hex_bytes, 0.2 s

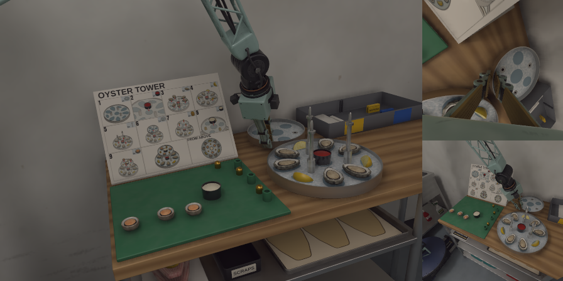R 153 472 1103, 18 89 41, 37 -45 81, 11. Base. Camera 505, -3 38 92, 100 9 0

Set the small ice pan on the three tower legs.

80589A6E1800800800FFF800800800
